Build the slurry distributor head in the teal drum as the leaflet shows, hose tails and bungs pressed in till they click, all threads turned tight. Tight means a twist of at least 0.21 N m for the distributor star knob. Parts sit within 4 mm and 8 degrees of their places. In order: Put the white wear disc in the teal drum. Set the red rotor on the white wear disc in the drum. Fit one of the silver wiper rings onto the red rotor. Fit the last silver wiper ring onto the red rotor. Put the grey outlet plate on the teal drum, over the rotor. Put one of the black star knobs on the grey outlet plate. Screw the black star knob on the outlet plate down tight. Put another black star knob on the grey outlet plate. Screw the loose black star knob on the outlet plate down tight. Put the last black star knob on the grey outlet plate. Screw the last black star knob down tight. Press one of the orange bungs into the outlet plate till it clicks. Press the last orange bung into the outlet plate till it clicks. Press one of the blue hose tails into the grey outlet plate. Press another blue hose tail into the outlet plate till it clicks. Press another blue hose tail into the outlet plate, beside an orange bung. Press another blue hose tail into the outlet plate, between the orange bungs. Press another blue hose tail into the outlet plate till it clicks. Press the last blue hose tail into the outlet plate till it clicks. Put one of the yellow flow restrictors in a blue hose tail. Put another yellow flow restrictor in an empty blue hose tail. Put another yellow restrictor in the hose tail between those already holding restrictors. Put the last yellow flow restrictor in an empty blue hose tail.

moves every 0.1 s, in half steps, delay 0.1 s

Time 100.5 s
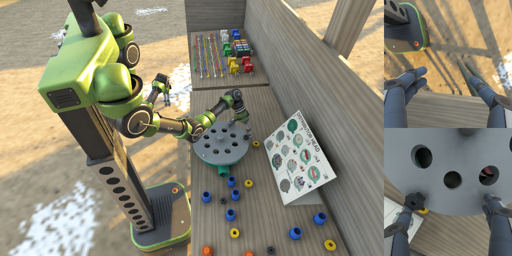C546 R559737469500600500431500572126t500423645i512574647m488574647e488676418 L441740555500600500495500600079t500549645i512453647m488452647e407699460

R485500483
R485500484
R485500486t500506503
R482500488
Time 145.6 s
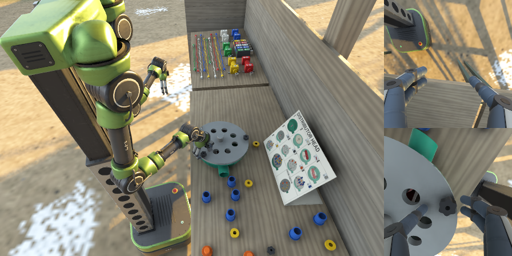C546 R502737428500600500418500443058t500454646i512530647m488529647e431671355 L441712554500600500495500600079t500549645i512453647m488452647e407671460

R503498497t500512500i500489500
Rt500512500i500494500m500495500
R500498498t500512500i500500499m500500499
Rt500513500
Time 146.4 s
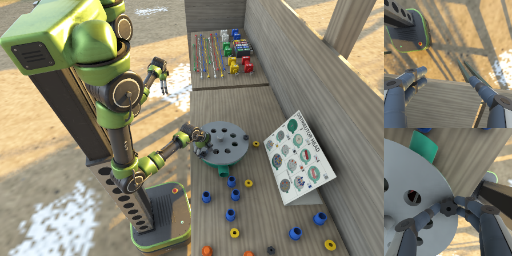C546 R503737428500600500417500444025t500478646i512520647m488521647e431671355 L441712555500600500495500600079t500549645i512453647m488452647e407671460

R502498500502532498500t500535479i500467484m500467484
R502498500502542498500t500536479i500468484m500468484
R502496500502548498500t500535480
R502496500500550500500m500468484
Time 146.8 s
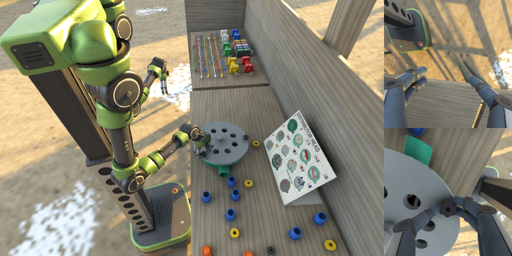C546 R503737428500600500409500459021t500479644i512516646m488518646e432671355 L441712554500600500495500600079t500549645i512453647m488452647e407671460

R502496500500550500500
R502496498500550498500
R502496498500550498500
R502496498500552498500
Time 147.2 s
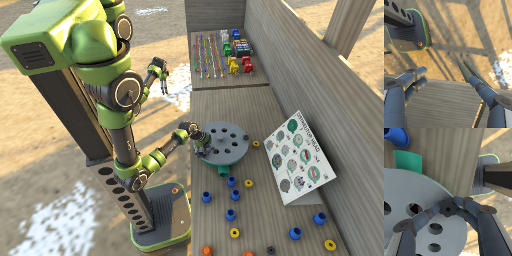C546 R503737428499600500401499485021t500479644i512517646m488518646e435672357 L441712555500600500495500600079t500549645i512453647m488452647e407671460

R502496498500552498500
R502496498500552498500
R502496498500550498500
R502496498500550500500
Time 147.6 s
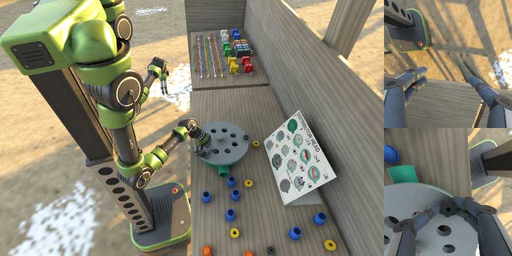C546 R503737428500600500401499514021t500479644i512517646m488518646e437672360 L441712555500600500495500600079t500549645i512453647m488452647e407671460

R502496498500550500500
R502496498500552500500
R503496497500552498500
R503496497498552498500
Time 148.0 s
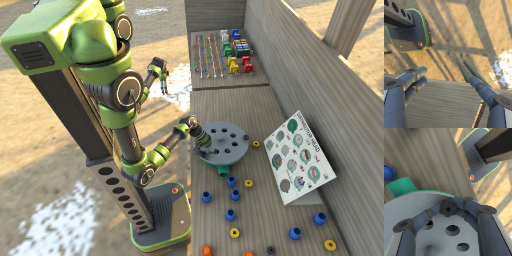C546 R503737428499600501409499541021t500479644i512517646m488518646e440673364 L441712555500600500495500600079t500549645i512453647m488452647e407671460

R503496497498550498500
R503498497498550500500
R503496497500550500500
R503496497500552500500
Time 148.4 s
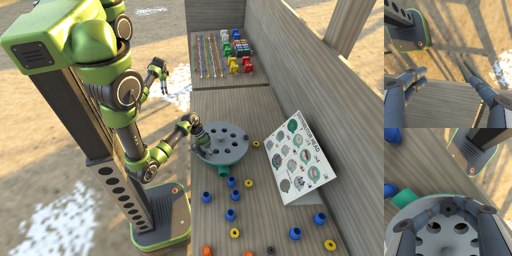C546 R503737428500600500424500564021t500479644i512517646m488518646e443673368 L441712555500600500495500600079t500549645i512453647m488452647e407671460

R503496497500552500500
R503496497500552500500
R503498495498550500500
R501498494498550500500t500534481i500467483m500467483
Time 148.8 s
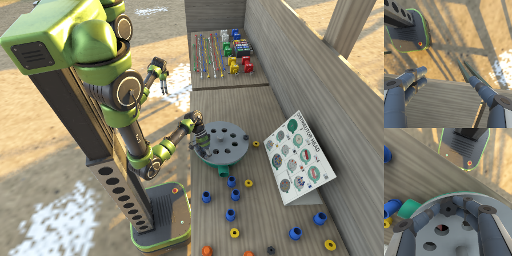C546 R503737428500600501445499583021t500479644i512517646m488518646e445673371 L441712555500600500495500600079t500549645i512453647m488452647e407671460

R501496494498546500500
R501496494498534500500
hold
hold
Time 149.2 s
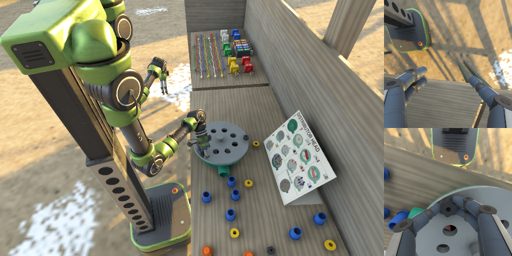C546 R503737428500600500465500594021t500479644i512517646m488518646e447673374 L441712555500600499495500600079t500549645i512453647m488452647e407671460

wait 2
R503498495t500523489i500477490m500477490
R503498495500500500500t500506498i500494498m500494498
Rt500499500i500501500m500501500
Rt500498500i500502500m500502500
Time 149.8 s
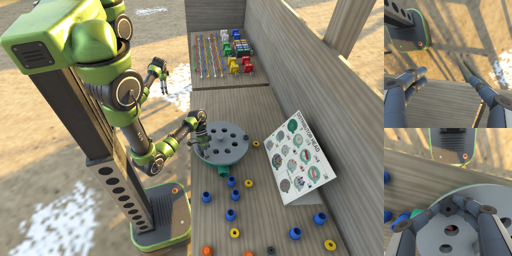C546 R503737428500600500467500594023t500479644i512518647m488519646e447673374 L441712555500600500495500600079t500549645i512453647m488452647e407671460

R501496496t500497500i500502500m500503500
R501496496500498500500t500494500i500505499m500506499
R500498498498488500500t500490501i500512499m500511499
R498500498498472500500t500493501i500513499m500510500
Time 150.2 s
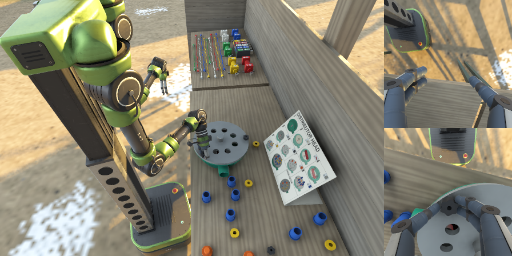C546 R503736427500600500467500594030t500475644i512522647m488523647e447673374 L441712555500600500495500600079t500549645i512453647m488452647e407671460

R498500498498448500500t500495501i500509500m500506500
R498500498500428500500i500502501
R498498498500414498500
R498498498500408498500i500498500
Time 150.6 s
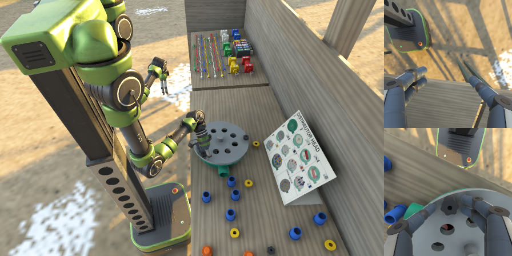C546 R503736427500600500446500584047t500468645i512533646m488531646e445673372 L442712555500600500495500600079t500549645i512453647m488452647e407671460

R498498498500406498500
R498498500500404498500
R498498500500404498500
R498498500500404498500
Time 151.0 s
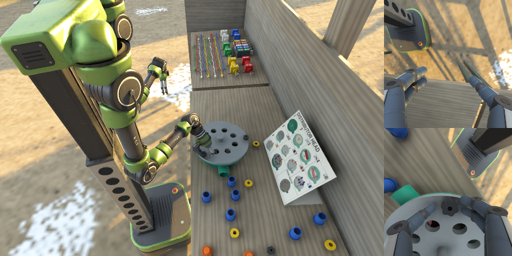C546 R503736427500600500408500539046t500468645i512531646m488531646e439673362 L441712555500600500495500600079t500549645i512453647m488452647e407671460

R500498498500406498500
R500498498500406498500
R498498498500406498500
R500498498500408498500
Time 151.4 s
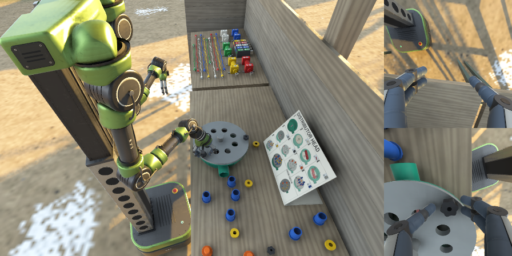C546 R503736427499600500400499494046t500468645i512531646m488531646e435672358 L441712555500600500495500600079t500549645i512453647m488452647e407671460

R500498498500422498500
R502498498500440498500
R500498498500464498500
hold
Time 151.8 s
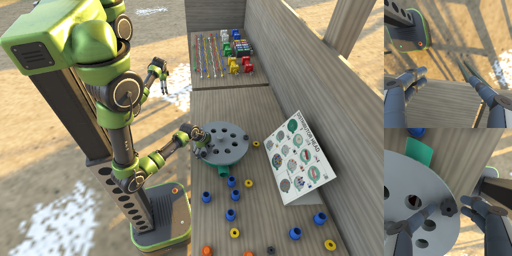C546 R503736427500600500413500450046t500468645i512531646m488531646e431671355 L441712554500600500495500600079t500549645i512453647m488452647e407671460

hold
hold
hold
hold
R498502502t500508500i500492500m500492500
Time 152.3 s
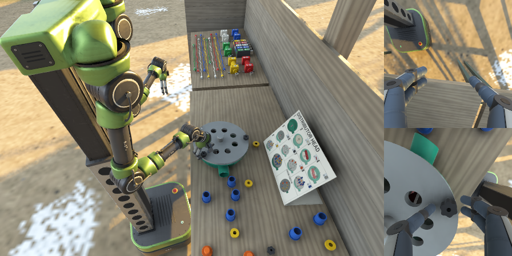C546 R503736427500600500417500444046t500468645i512531646m488531646e430671355 L441712554500600500495500600079t500549645i512453647m488452647e407671460

R495502503t500511500i500488500m500489500
Rt500511500i500488500m500489500
Rt500511500i500488500m500489500
Rt500503499i500498499m500498500
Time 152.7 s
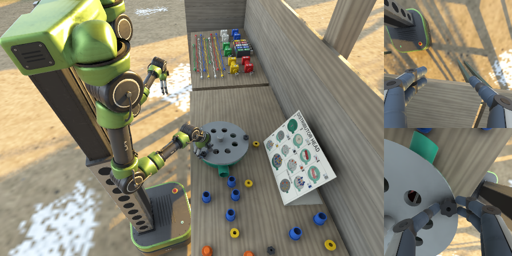C546 R503736428500600500417500444027t500477645i512521647m488522646e430671355 L441712554500600500495500600079t500549645i512453647m488452647e407671460

R498500500t500517492i500488495m500488495
Rt500531482i500477489m500476489
Rt500537477i500472486m500471486
R498498500500508500500t500535479i500474487
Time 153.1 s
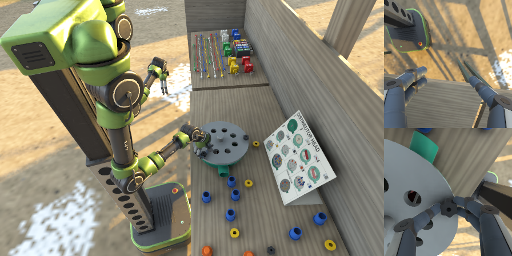C546 R503737428500600500417500444022t500480644i512518645m488520646e430671355 L442712554500600500495500600079t500549645i512453647m488452647e407671460

R496498501500522500500t500535479i500472487m500469486
R496498501500536500500t500535480
R496498501502544500500
R496498501502548500500
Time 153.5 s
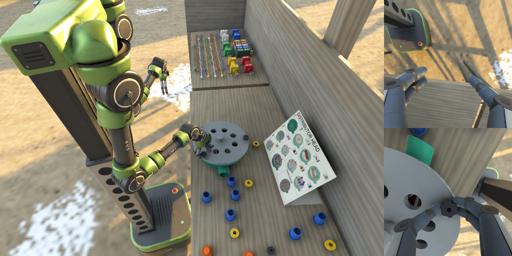C546 R503737428500600499411499455021t500481643i512518645m488520646e431671355 L442712554500600500495500600079t500549645i512453647m488452647e407671460

R496498501502550498500
R496498501500552498500
R498496502500552498500
R498498502500552500500
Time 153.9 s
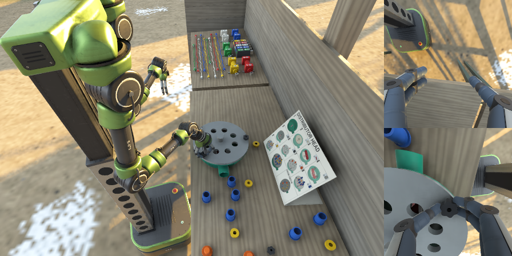C546 R503737428500600500402500480021t500481643i512518645m488520646e433671356 L442712554500600500495500600079t500549645i512453647m488452647e407671460

R498498502500550500500
R498498502500550500500
R498498502500552498500
R498498502500552498500
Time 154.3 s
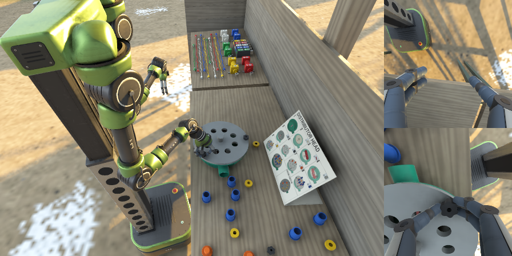C546 R503737427499600500401499512021t500481643i512518645m488521646e437672359 L441712554500600500495500600079t500549645i512453647m488452647e407671460

R498498502500552498500
R498496502500552500500
R498498502500552500500
R498498502500550500500
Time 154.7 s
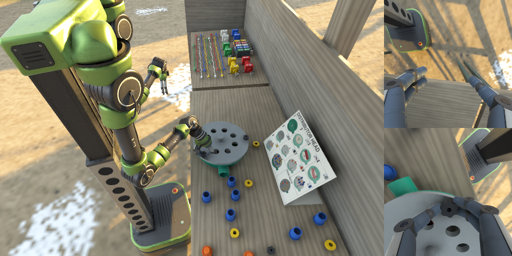C546 R503737427499600500408499539021t500481643i512518645m488521646e440673363 L441712554500600500495500600079t500549645i512453647m488452647e407671460

R500498502500550500500
R500498500500550500500
R500498500500552500500
R500498500498552500500
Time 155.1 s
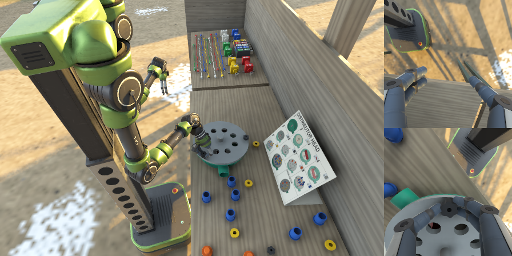C546 R503737427499600501420499560021t500481643i512518645m488521646e441673366 L441712554500600500495500600079t500549645i512453647m488452647e407671460

R500498500498552500500
R500498500500552500500i500473488m500468485
R500498500500552498500
R500498500500552498500
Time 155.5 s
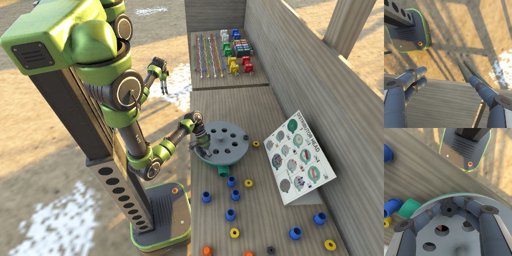C546 R503737427499600501443499582021t500481643i512518645m488521646e445673371 L441712555500600500495500600079t500549645i512453647m488452647e407671460

R500498500498552500500
R500498500500542500500
R500498500500528500500
hold
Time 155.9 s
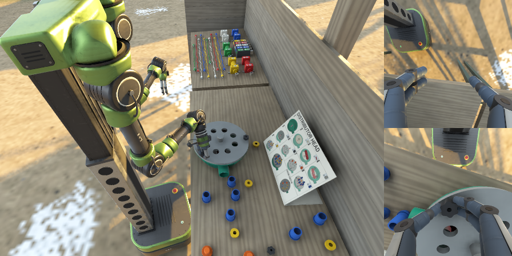C546 R502737427500600500463499593021t500481643i512518645m488521646e447673373 L441712555500600500495500600079t500549645i512453647m488452647e407671460

hold
hold
hold
Rt500519492i500486495m500483494
Rt500501500i500499500m500499500
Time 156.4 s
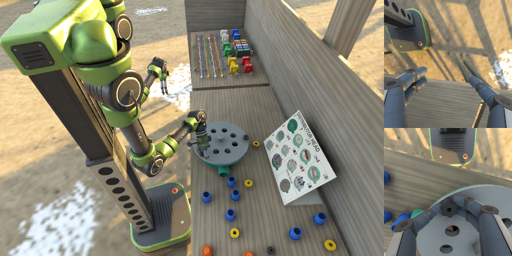C546 R502737427500600501466499594021t500481643i512518645m488521646e447673374 L441712555500600500495500600079t500549645i512453647m488452647e407671460

Rt500499500i500501500m500501500
Rt500498500i500502500m500502500
R502498498t500497500i500503500m500503500
R502496498498498500500t500492500i500510500m500508500
R500498498498488500500t500489501i500512500m500509500
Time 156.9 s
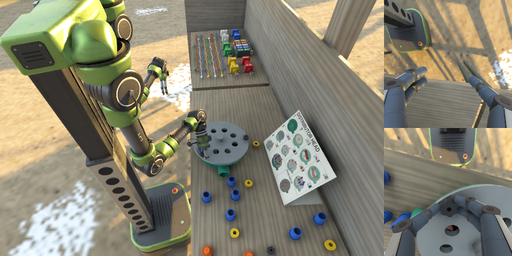C546 R503737427500600500466499594029t500477644i512522646m488524646e447673374 L441712555500600500495500600079t500549645i512453647m488452647e407671460

R500498500498472500500t500492501m500506500
R500500500498450498500i500504500
R500498502500428498500
R500498500500414498500
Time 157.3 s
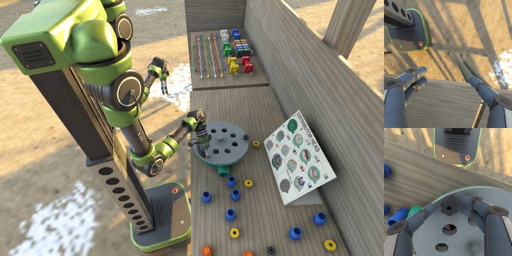C546 R503737428500600500455500589046t500468645i512532646m488531646e446673373 L442712555500600500495500600079t500549645i512453647m488452647e407671460

R500498500500408500500
R500498500498406500500
R498498500498404500500
R498498500500404498500
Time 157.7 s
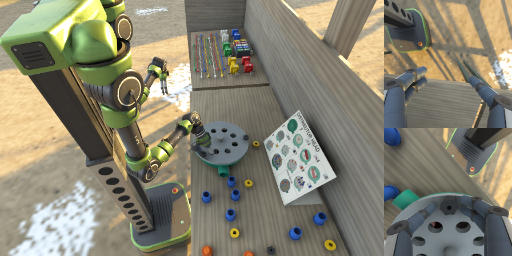C546 R503736428500600499414500552046t500468645i512532646m488531646e441673365 L441712555500600500495500600079t500549645i512453647m488452647e407671460

R498498498500404498500
R498498498500406498500
R498498498500406498500
R500498498500406498500
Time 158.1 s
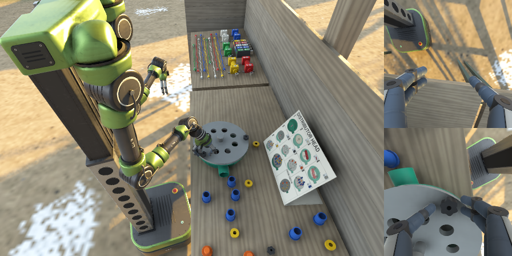C546 R503736428500600499400500500046t500468645i512532646m488531646e436672358 L441712555500600500495500600079t500549645i512453647m488452647e407671460

R500498498500408498500
R500498498500422498500
R502498498500442498500
R502498498500464498500
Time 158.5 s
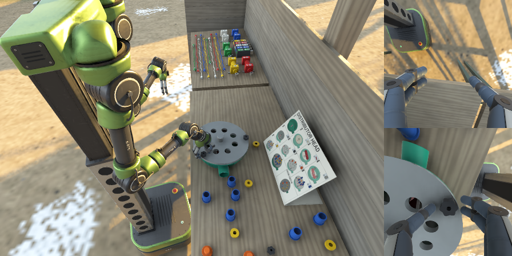C546 R503736428500600499411500454046t500468645i512532646m488531646e431671355 L441712554500600500495500600079t500549645i512453647m488452647e407671460

hold
hold
hold
hold
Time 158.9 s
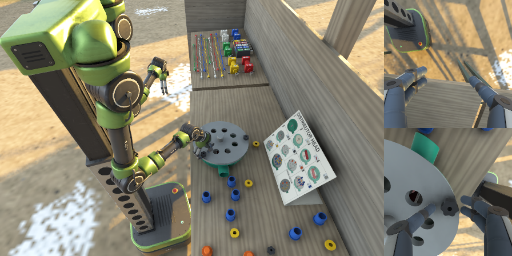C546 R504736428501600499417500444046t500468645i512532646m488531646e431671355 L441712555500600500495500600079t500549645i512453647m488452647e407671460

hold
R496500499502500502500t500508500i500492500m500492500
R494502499t500511500i500489500m500489500
R494502499t500511500i500489500m500489500
Rt500511500i500489500m500489500
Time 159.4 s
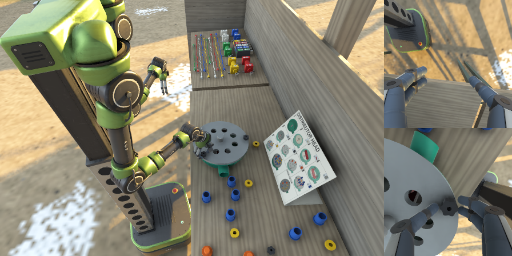C546 R503736428500600500417500444031t500475645i512524646m488524646e431671355 L441712554500600500495500600079t500549645i512453647m488452647e407671460

Rt500503499i500498499m500498499
Rt500517493i500489496m500487495
Rt500531483i500478490m500476489
Rt500537477i500473487m500471486
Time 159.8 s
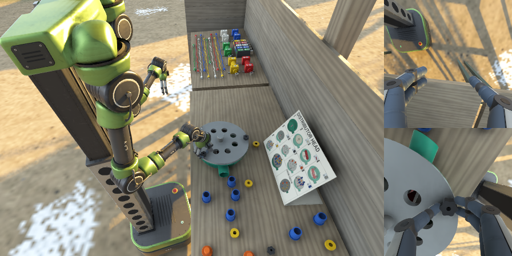C546 R503737428500600500417500444022t500480644i512519645m488520646e430671355 L441712555500600500495500600079t500549645i512453647m488452647e407671460

R497498497500508500500t500535479i500474488
R497496497500524500500t500535479i500472488m500470486
R497496497500538500500
R497496497500546500500
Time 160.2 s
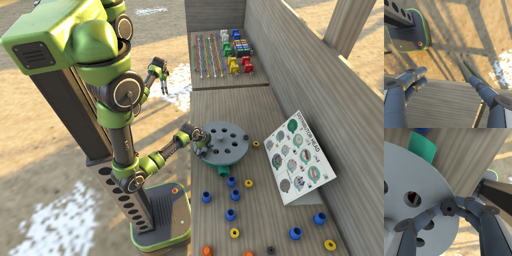C546 R503737428499600500414499449021t500481644i512519645m488519646e431671355 L442712555500600500495500600079t500549645i512453647m488452647e407671460

R497496497500550498500
R497496497500550498500
R497496497500552498500
R497496497500552500500
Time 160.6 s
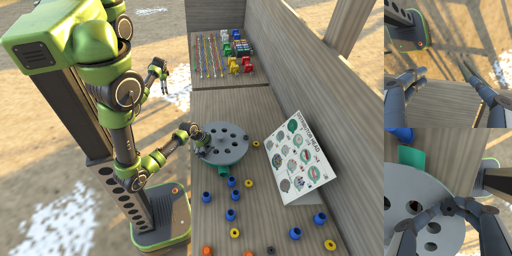C546 R503737428499600500403499474021t500481644i512519645m488519646e433671356 L442712555500600500495500600079t500549645i512453647m488452647e407671460

R497496497500552500500
R497496497500552500500
R497496497500552498500
R497496497500552498500
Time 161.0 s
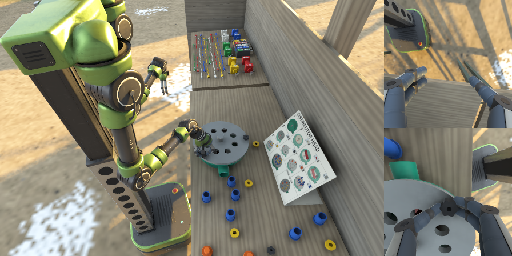C546 R503737428499600500400499506021t500481644i512519645m488519646e436672359 L442712555500600500495500600079t500549645i512453647m488452647e407671460

R497496497500550498500
R497498497500550500500
R497496497500552500500
R497496497498552500500
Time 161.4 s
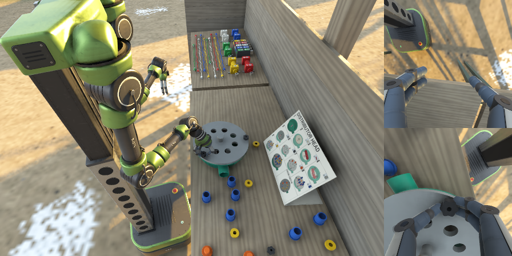C546 R503737428499600501404499529021t500481644i512519645m488519646e438672361 L441712555500600500495500600079t500549645i512453647m488452647e407671460

R497496497498552500500
R497496497498552500500
R497498497500552500500
R497498497500552500500
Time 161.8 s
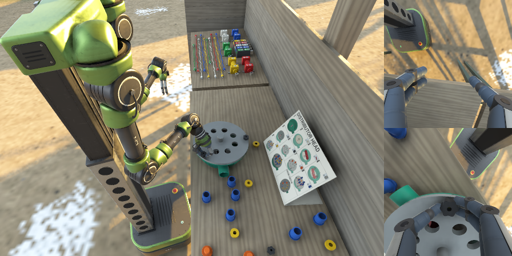C546 R503737427499600500417499555021t500481644i512519645m488520646e441673365 L442712555500600500495500600079t500549645i512453647m488452647e407671460

R497496497500546500500
R497496497498536500500
R498498500500498500500
hold
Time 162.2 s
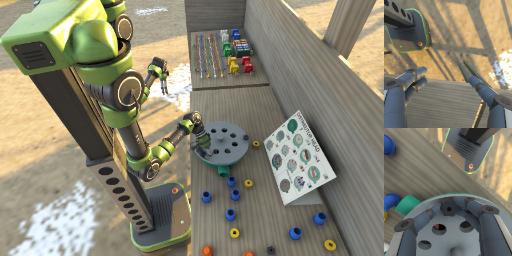C546 R503737427499600500431499573021t500481644i512519645m488520646e443673368 L442712555500600500495500600079t500549645i512453647m488452647e407671460

hold
hold
hold
R497498497498516498500
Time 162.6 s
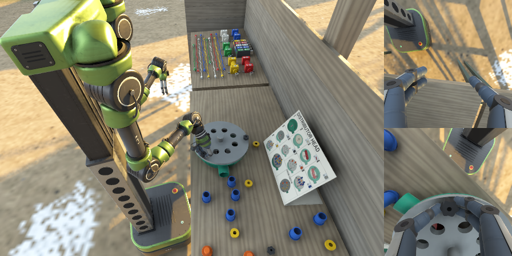C546 R503737427499600501427499568021t500481644i512519645m488520646e443673368 L441712554500600500495500600079t500549645i512453647m488452647e407671460

R497496497498532498500
R497496497498544498500t500530484i500476489m500473488
R497496497500550498500t500528486i500478490m500475489
R497496497500552500500t500532483i500475488m500472487
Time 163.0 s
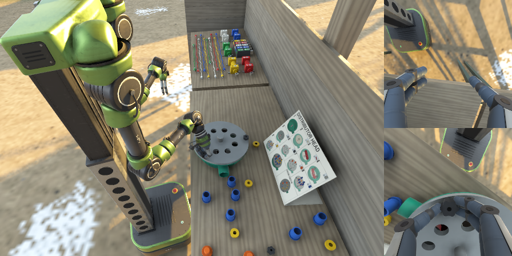C546 R503737427500600500438500579021t500481644i512519645m488520646e444673369 L442712555500600500495500600079t500549645i512453647m488452647e407671460

R497496497500550500500t500535480i500472487m500469485
R498496498500538500500
hold
R498496498
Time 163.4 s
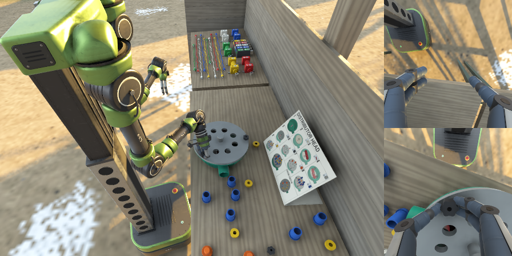C546 R503737427500600500459500591021t500481644i512519645m488520646e446673373 L441712555500600500495500600079t500549645i512453647m488452647e407671460

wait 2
R498498498t500527487i500478491m500475490
Rt500510497i500492498m500491498
Rt500499500i500501500m500501500
Rt500498500i500502500m500502500
R498498498t500497500i500503500m500503500
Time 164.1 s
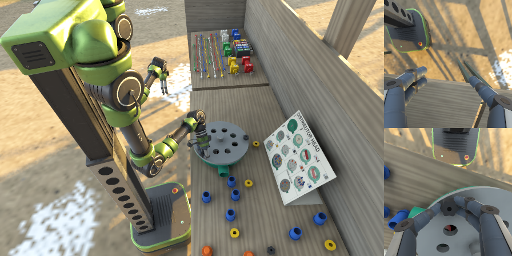C546 R503737427500600500461500592025t500479644i512520646m488522647e446673373 L441712555500600500495500600079t500549645i512453647m488452647e407671460

R500492498t500497500i500504500m500503500
R501474494t500486500i500514500m500512499
R505456485502498498500t500479501i500524500m500520500
R525450450500494498500t500481501i500519500
